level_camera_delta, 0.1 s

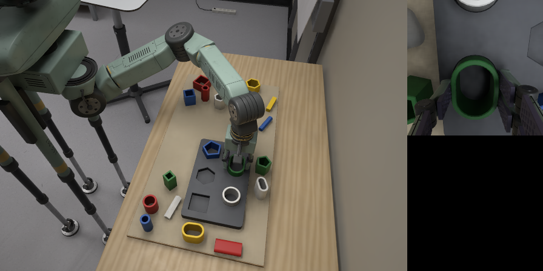R 105 764 492, 0 100 0, -98 0 20, 51. Base. Camera 820, 0 79 62, 100 0 0

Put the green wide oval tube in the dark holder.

R500501500500500500513
